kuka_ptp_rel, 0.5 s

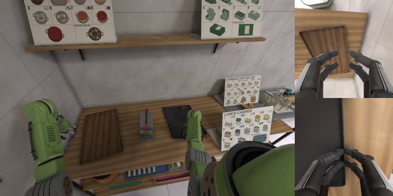R joints 36 10 35 45 144 111 -61, 465 -479 869, -1 1 -100, -98 20 1, 0, tips 19 -5 145, 18 8 146, -18 8 146, -18 -5 146. L joints 10 7 69 44 125 141 15, 592 289 1110, 17 3 -99, 16 99 6, 27, tips 18 21 147, 18 -21 147, -18 -22 147, -18 22 147. Torso joints 828. Base. Camera 114 -28 1684, 72 -25 -65, -32 -95 0

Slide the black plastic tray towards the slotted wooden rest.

R: PTP_REL {A1 -1.22, A2 20.77, A3 -14.39, A4 -13.57, A5 4.74, A6 -9.95, A7 5.94}
L: PTP_REL {A1 0.01, A2 -0.08, A3 0.09, A4 0.03, A5 -0.03, A6 0.04, A7 -0.04}
L: GRIP(27.1)
